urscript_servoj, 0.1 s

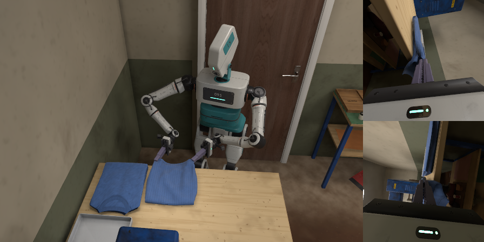R joints 63 55 -118 111 -48 -80 38, 551 -277 34, 100 -5 0, 0 0 -100, 4. L joints 63 14 -122 108 -41 -89 24, 474 -54 38, 93 -37 0, 0 0 100, 3. Torso joints 297. Base. Camera 1670 354 1387, -72 -29 -63, -35 93 -3
servoj([1.1023, 0.9549, -2.0669, 1.9446, -0.8329, -1.4014, 0.6597]) # right
rq_move(246) # right
servoj([1.0998, 0.2376, -2.1367, 1.8829, -0.7071, -1.5591, 0.4158]) # left
rq_move(250) # left
set_torso([0.297])
set_base([0.000, 0.000, 0.0000])

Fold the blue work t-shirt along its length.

servoj([1.1055, 0.9587, -2.0654, 1.9510, -0.8308, -1.4000, 0.6554]) # right
rq_move(206) # right
servoj([1.1000, 0.2375, -2.1372, 1.8825, -0.7080, -1.5596, 0.4155]) # left
rq_move(255) # left
